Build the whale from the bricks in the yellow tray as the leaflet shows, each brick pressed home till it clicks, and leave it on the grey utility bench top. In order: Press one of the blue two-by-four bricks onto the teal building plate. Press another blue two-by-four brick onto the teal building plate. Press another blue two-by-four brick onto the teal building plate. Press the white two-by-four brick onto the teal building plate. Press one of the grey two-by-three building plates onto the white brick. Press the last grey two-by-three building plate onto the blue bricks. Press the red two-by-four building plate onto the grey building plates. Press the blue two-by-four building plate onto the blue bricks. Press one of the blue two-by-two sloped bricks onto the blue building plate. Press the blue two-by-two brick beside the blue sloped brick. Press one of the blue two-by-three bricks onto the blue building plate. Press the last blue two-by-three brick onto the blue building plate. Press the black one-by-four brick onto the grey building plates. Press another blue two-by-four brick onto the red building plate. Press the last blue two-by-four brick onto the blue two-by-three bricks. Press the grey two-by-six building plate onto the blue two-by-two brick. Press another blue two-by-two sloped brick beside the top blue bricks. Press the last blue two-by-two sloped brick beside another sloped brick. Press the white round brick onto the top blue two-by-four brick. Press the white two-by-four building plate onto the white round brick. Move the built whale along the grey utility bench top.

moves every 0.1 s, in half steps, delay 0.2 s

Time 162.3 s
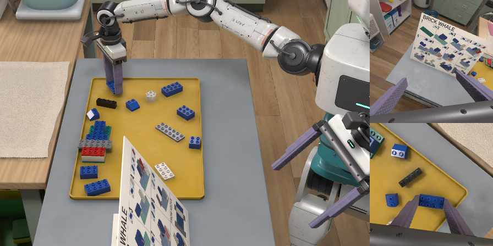C538 R438790660500600500450500587063e509705641 L550718466436576493454470584128e662696465

R490490381500448500500e497488492
R488500371499442498500
R488502371497442499500
R490502370497442499500
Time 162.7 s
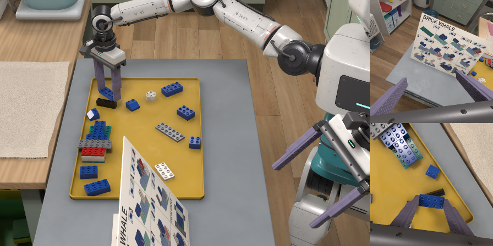C538 R436784637500600501424499564063e510699640 L550718466436576492454470584128e662696465

R490500370498442501500
R489502375500444500500e470572470
R489502387498448501500e466604463
R491500422497466499500e477592465
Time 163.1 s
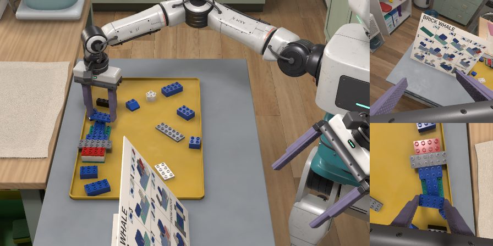C538 R434784609500600501403500524063e505705635 L550717466436576492454470584128e662696465

R494498456498482501500e486554471
R497498481e493520486
R501500494500498500500e497506495
hold
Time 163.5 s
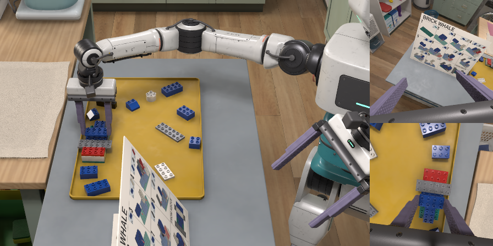C538 R432784594500600500400500501063e499723628 L550717466436576493454470584128e662695465

hold
hold
hold
R497508502
R497516502500502500500
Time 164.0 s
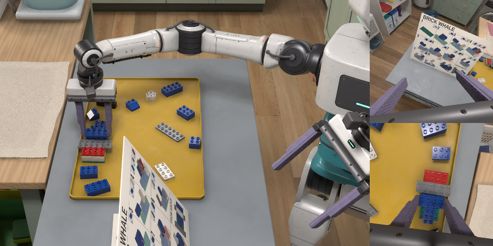C538 R432784593500600500400500501063e499724627 L550718466436576493454470584128e662696465

R498516501
R498508501
R500504500
hold
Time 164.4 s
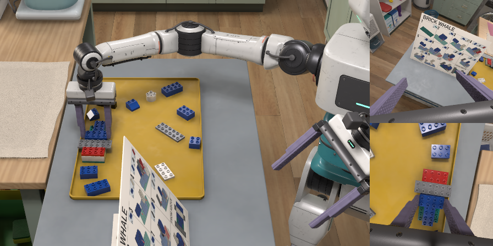C538 R432787594500600500400500502063e499724627 L550718466436576493454470584128e662696465

hold
R499502498
R499506498
R499510498
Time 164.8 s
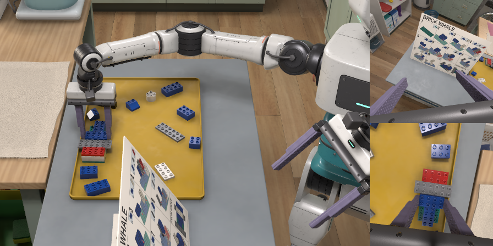C538 R432787594500600500400500502063e499724627 L550717466436576493454470584128e662696465

R500518500
R500526500
R499534498
R501542497
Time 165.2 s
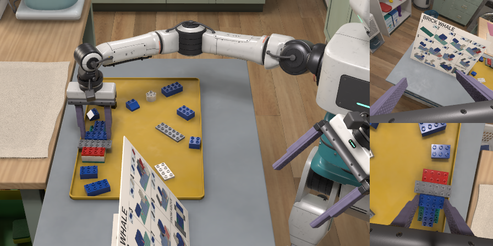C538 R432787594500600499400500502063e499724627 L550717466436576493455470584128e662695465

hold
R499540498
R502526499
R502512499
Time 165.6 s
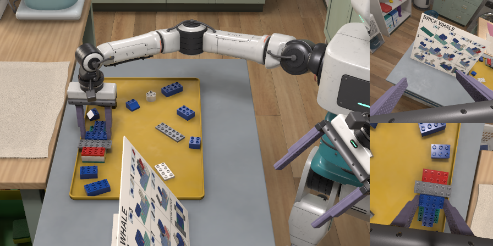C538 R432787594499600499400499502063e499724627 L551717466435576493455470584128e662695465

R502510499
hold
hold
hold
R502502499
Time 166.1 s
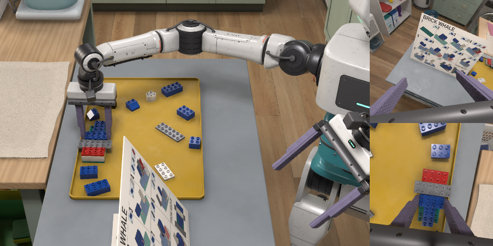C538 R432787594499600499400499502063e499724627 L550717466436576493454470584128e662696465

R501498497
hold
hold
hold
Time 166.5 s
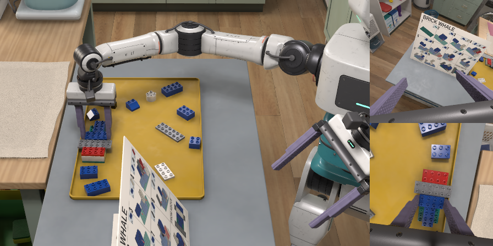C538 R432787593500600500400500502063e499724627 L550718466436576493454470584128e662696465

R500502500
R500506500
R500510500
R500516500
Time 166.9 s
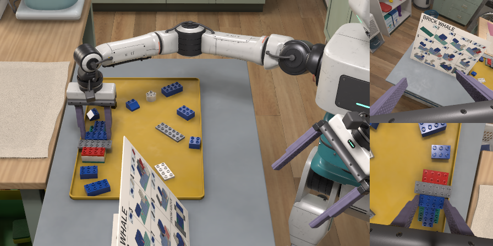C538 R432787593500600500400500502063e499725627 L550717466436576493454470584128e662695465

R500524500
R500532500
R500538500
R500534500
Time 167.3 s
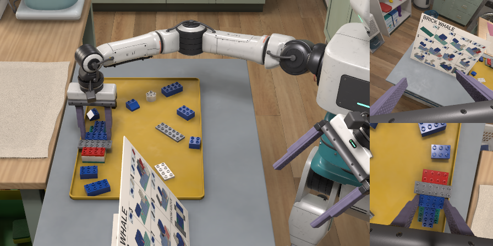C538 R432788593499600499400499502063e499724627 L550717466435576493455470584128e662695465

R500532500
R500518500
R500504500
R500500500
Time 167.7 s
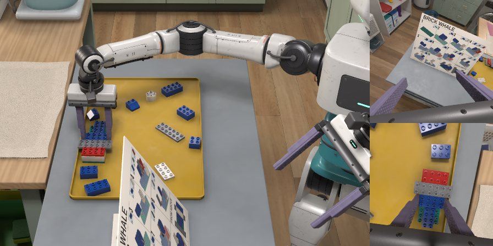C538 R432788593499600499400499502063e499724627 L551717466435576493455470584128e662696465

hold
hold
hold
R500500500500500500510
R500500500500500500505
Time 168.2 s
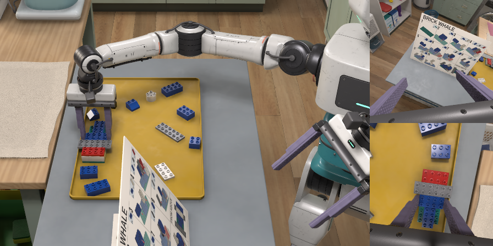C538 R432788593500600500400500502063e499725627 L550717466436576493454470584128e662696465

hold
hold
hold
hold
hold
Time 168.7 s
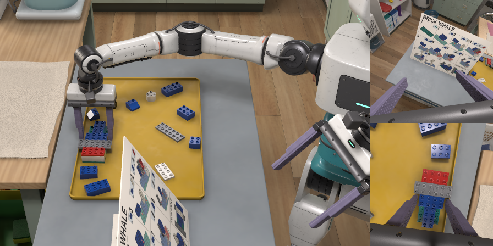C538 R432788593500600500400500502068e499725627 L550717466436576493454470584128e662695465

R500490500
R502480499
R506476494500502500500
R514480486497504499476
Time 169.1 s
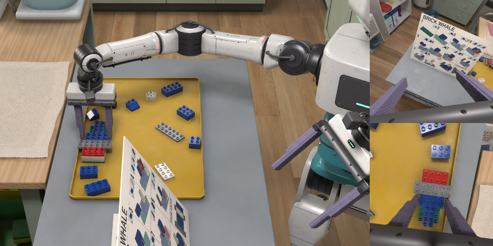C538 R432787593500600499400500502068e499724627 L550717466436576493454470584128e662695465

R533490463493510500500
R555498439489516502500
R573500422487520502500e523418530
R585500414483522499500e524436525
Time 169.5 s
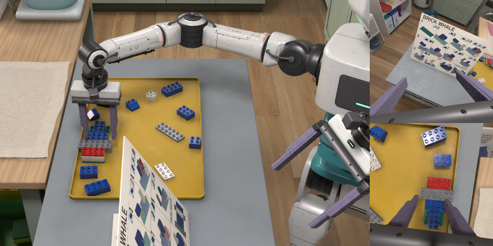C538 R437783587499600496400499507068e500719630 L550718466436576493454470584128e662695465

R586500413481522501500e522454522
R584500413481522501500
R583500411481522503500
R582502414483522504500
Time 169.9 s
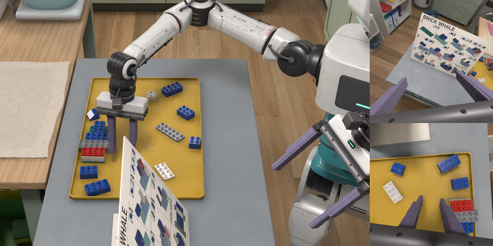C538 R456783569496599486403499524044e505704635 L550717466436576493454470584128e662696465

R575506421485520503500
R561514433485516503500
R539516457489510502500
R518514481496504501500
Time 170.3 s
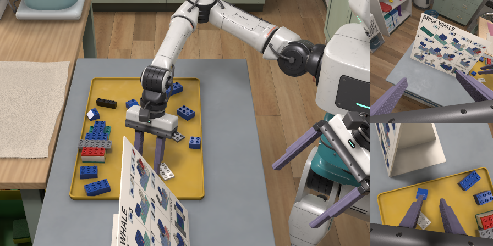C538 R473785551489596476408499539044e506702636 L550717466436576493454470584128e662696465

R506510494
hold
R500500500
hold
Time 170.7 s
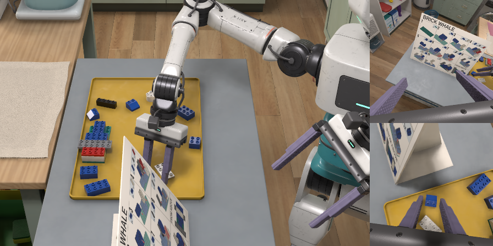C538 R476787547488596473409500542044e505704635 L550717466436576493454470584128e662696465

hold
R499502498
R497506499
R498514501
R500518500
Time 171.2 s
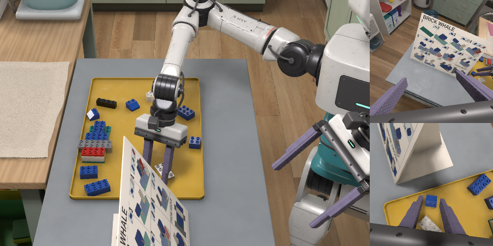C538 R476787547488596473409500542044e505704635 L550717466436576493454470584128e662696465

R502518499
R503518501
R500514500
R500508500500500500460
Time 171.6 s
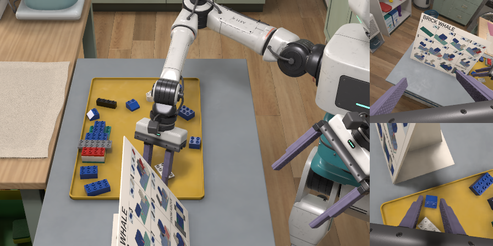C538 R476791547488596473409500542044e504705634 L550718466436576493454470584128e662696465

R500506500500500500460
R500504500500500500460
R500502500500500500460
hold
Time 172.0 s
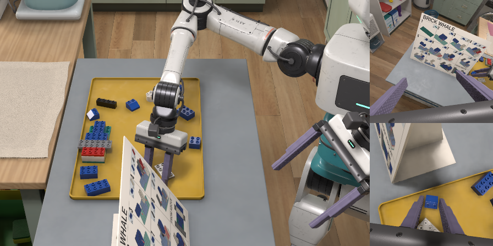C538 R476793547488596473409500542031e504706634 L550717466436576493454470584128e662696465

R500500500
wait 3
R498484501
R496466505500506500500
R488454515500522500500
R477452527500540500500
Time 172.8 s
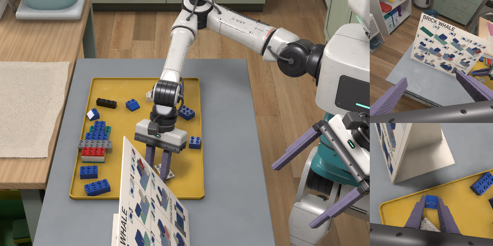C538 R476791547487596473410500543031e504706634 L550718466436576493454470584128e662696465

R466468542500560500500
R458488552500574500500
R456500556500578500500
R454500557500580500500
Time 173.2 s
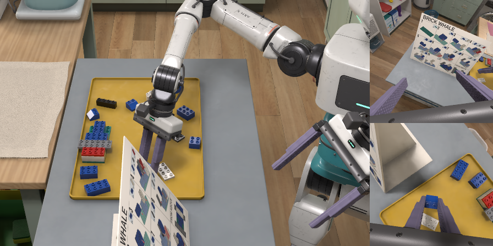C538 R470783554479596479431500573031e508698636 L550717466436576493454470584128e662696465

R454500557500582500500
R453500556503580501500
R453500556503580501500e486518490
R456502556500582500500e485522488
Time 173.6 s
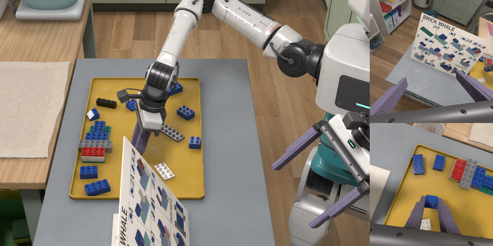C538 R460783567471596495486501599031e509694636 L550717466436576493454470584128e662696465

R456502556500580500500e485524488
R454500557501580502500e483534489
R454500557501580502500e481542486
R456500553501578502500
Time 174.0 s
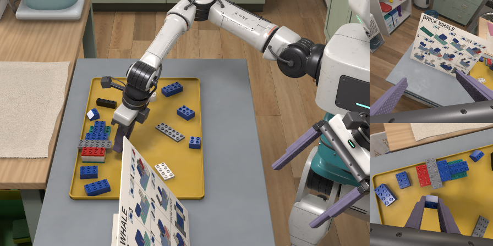C538 R450783580475596513547500588031e505699633 L550717466436576492454470584128e662696465

R466500542503562501500
R475500534503546501500e489536488
R478500532501540502500e493494483
R477500530501540502500e493464471
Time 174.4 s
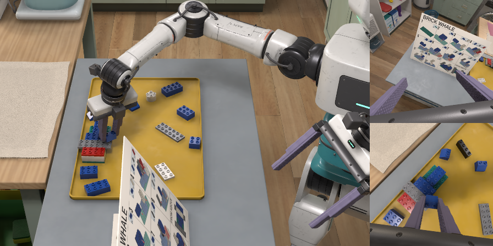C538 R441783590486596525585499552031e501710630 L550718466436576493454470584128e662696465

R470500534500550500500e490458456
R465500541500560500500e487468444
R472500533501548502500e489486455
R483500518501528502500
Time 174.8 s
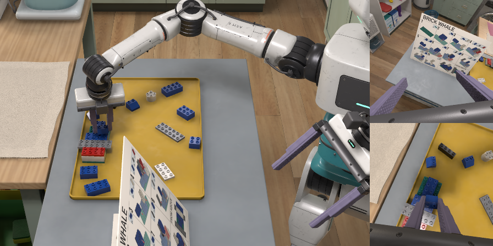C538 R435783598496596529599499517031e499705623 L550717466436576492454470584128e662696465

R493500507
hold
R499500503500500500500
hold
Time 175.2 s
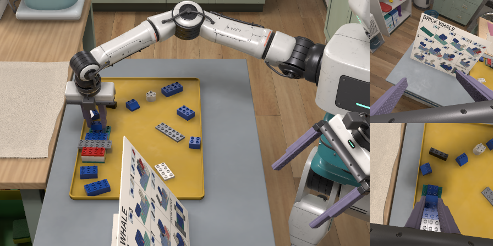C538 R432783602501596529600500498031e497703616 L550718466436576492454470584128e662696465

R501502502
R502508499
R502516499
R500516500
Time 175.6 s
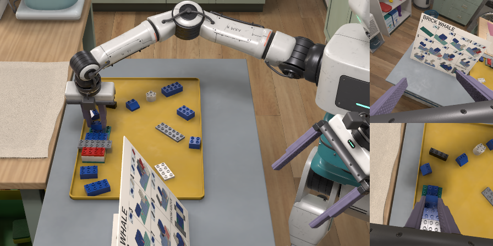C538 R432783602501596529600500498031e497703616 L550717466436576493454470584128e662696465

R500510500498500501500
R499504498
R499502498
R499502498
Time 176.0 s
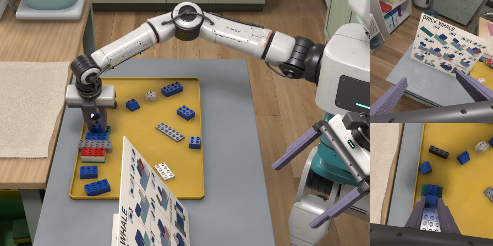C538 R432786602501596529600500498031e497704616 L550718466436576493454470584128e662696465

hold
R500506500
R500510500
R500514500
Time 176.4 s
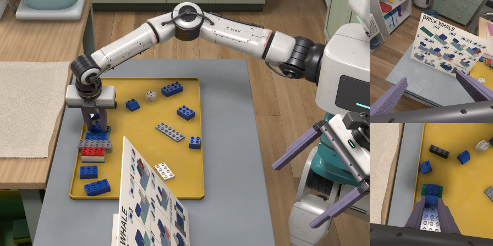C538 R432786601500596529600500498031e497704616 L550718466436576493454470584128e662696465

R500518500
R500522500
R500522500
R500524500
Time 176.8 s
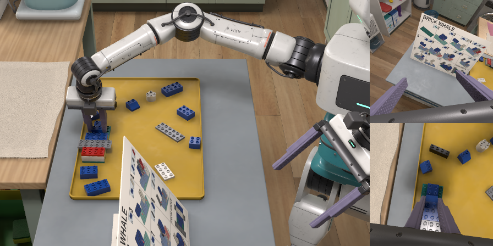C538 R432787601500596529600500498031e497704615 L550717466436576493454470584128e662696465

hold
R501516502
R501506502
R500504500
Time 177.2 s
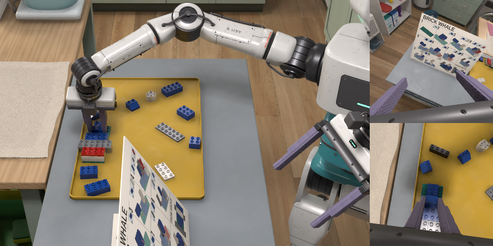C538 R432787601500596529600500498031e496704614 L550717466435576493455470584128e662696465

R500504500
hold
hold
R500504500500500500510
R500504500500500500507
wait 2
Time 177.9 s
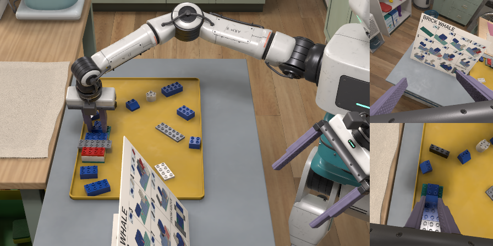C538 R432787601500596529600500498031e497704615 L550717466436576493454470584128e662696465

hold
hold
R500498500
R500484500
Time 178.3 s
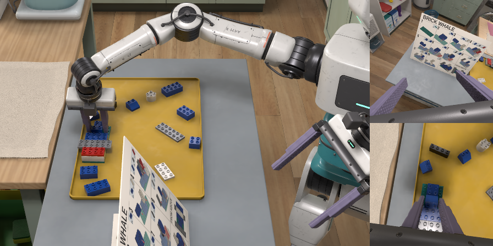C538 R432787602500596529600500498038e497705615 L550718466436576493454470584128e662696465

R500472500
R502470499
R506474501500498500500
R516484502499490498500e508516538
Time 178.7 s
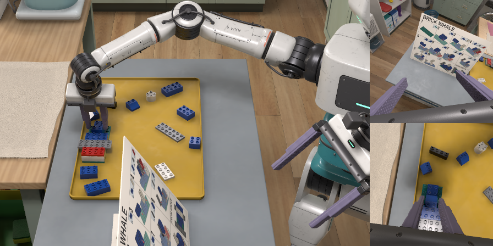C538 R432783602500596529600500498038e497704616 L550717466436576493454470584128e662696465

R528496503496484498500e511542560
R533502499496482498500e512570562
R533504488497478499500
R537504487497476499506e516640528
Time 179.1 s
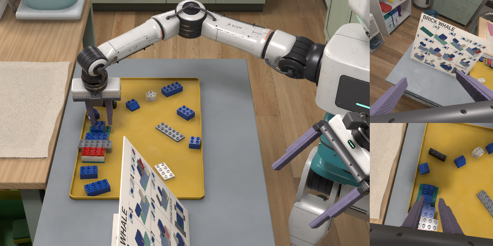C538 R437780602498596527600500507038e499707624 L550718466436576493455470584128e662696465

R553504493493470497500e527636523
R566504502493464497500e536586536
R570502501495460496500e539538548
R585506494494452494500e544522555
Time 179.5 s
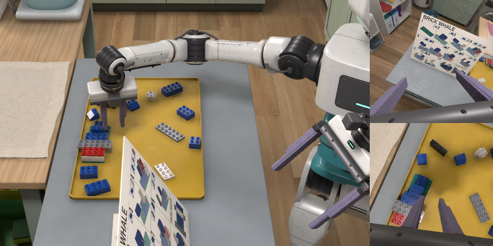C538 R446781599493598521596501528038e503735632 L550718466436576493454470584128e662696465

R610512492491436489500e558528565
R629516491489424488500e567530564
R635516489490420485500e567516561
R635516487492420484500e562502553
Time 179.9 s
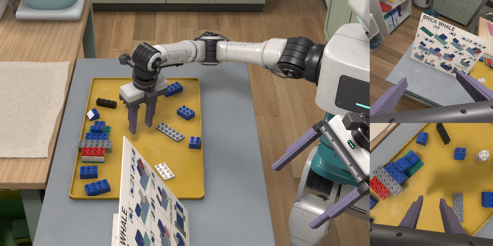C538 R467783598489599511575501566044e514744644 L550718466436576493454470584128e662696465

R630516485495424482500e553506539
R609514490496436483500e539510522
R570512494498458487500
R538508496499478491500
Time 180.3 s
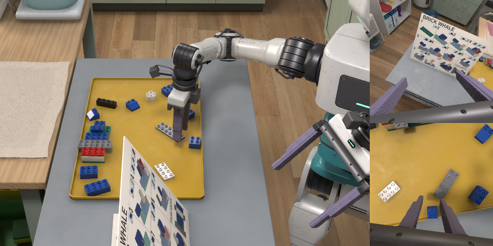C538 R496786594495600501527500596044e528747655 L550717466436576493455470584128e662695465

R516504499
R506500501501498497500
hold
R500500500
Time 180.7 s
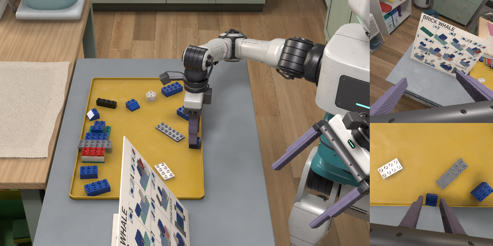C538 R503787594499600499512501599044e532749657 L550717466436576493454470584128e662696465

R500504500
R500508500
R500512500
R500516500
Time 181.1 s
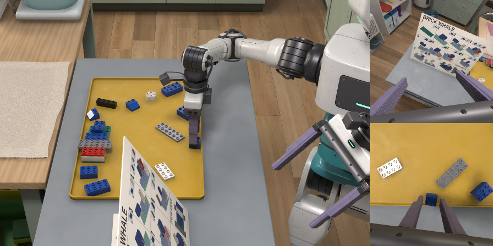C538 R503787594500600500512500599044e532749657 L550717466436576493454470584128e662696465

R500516500
R500516500
R500514500
R500510500
